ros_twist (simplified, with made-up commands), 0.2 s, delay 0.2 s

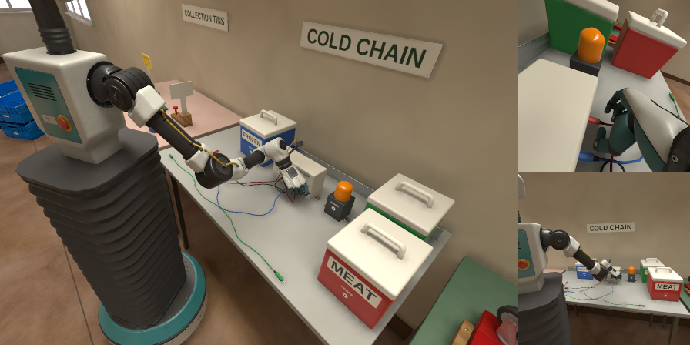R 321 -662 53, 23 -19 -96, -64 -77 0, 17, tips 16 24 107, 17 69 108, 6 44 68, -10 42 59, -22 40 54. Base. Camera -535 -751 771, 76 25 -60, 34 -94 4

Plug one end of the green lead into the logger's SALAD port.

twist: {linear: {x: -0.043, y: 0.026, z: 0.025}, angular: {x: 0.00, y: 0.00, z: 0.00}}
gripper: {position: 0.015}
thumb: {thumb_x: 0.000, thumb_y: 0.000, thumb_z: 0.000}
index: {index_x: 0.000, index_y: 0.000, index_z: 0.000}
middle: {middle_x: 0.000, middle_y: 0.000, middle_z: 0.000}
ring: {ring_x: 0.000, ring_y: 0.001, ring_z: 0.007}
little: {little_x: -0.001, little_y: -0.001, little_z: 0.006}
cmd_vel: {linear: {x: 0.000, y: 0.000}, angular: {z: 0.00}}
